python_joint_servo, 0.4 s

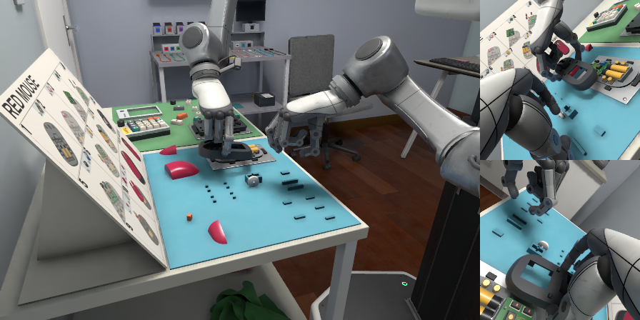R joints 88 26 -133 85 15 23 53, 544 26 57, 1 2 -100, -31 95 2, 35, tips 14 16 127, 17 85 128, 7 49 67, -11 47 60. L joints 13 31 -76 128 -27 -93 80, 398 77 67, 17 0 -99, -99 -1 -17, 20, tips 16 -25 122, 17 -76 124, 7 -47 80, -10 -44 71. Torso joints 846. Base. Camera 494 720 363, 1 -90 -44, -100 -1 0
right.servo_j([1.540, 0.453, -2.324, 1.476, 0.260, 0.393, 0.924])
right.gripper.move(0.035)
right.move_thumb(0.014, 0.016, 0.127)
right.move_index(0.017, 0.085, 0.128)
right.move_middle(0.007, 0.049, 0.067)
right.move_ring(-0.011, 0.047, 0.060)
left.servo_j([0.229, 0.547, -1.329, 2.236, -0.475, -1.620, 1.395])
left.gripper.move(0.020)
left.move_thumb(0.016, -0.025, 0.122)
left.move_index(0.017, -0.076, 0.124)
left.move_middle(0.007, -0.047, 0.080)
left.move_ring(-0.010, -0.044, 0.071)
torso.move(0.846)
base.move(0.000, 0.000, 0.000)

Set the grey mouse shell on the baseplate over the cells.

right.servo_j([1.503, 0.587, -2.334, 1.591, 0.197, 0.367, 0.860])
right.gripper.move(0.020)
right.move_thumb(0.013, 0.027, 0.125)
right.move_index(0.017, 0.075, 0.126)
right.move_middle(0.007, 0.049, 0.068)
right.move_ring(-0.011, 0.046, 0.061)
left.move_thumb(0.016, -0.025, 0.123)
left.move_index(0.017, -0.077, 0.124)
left.move_ring(-0.010, -0.043, 0.071)
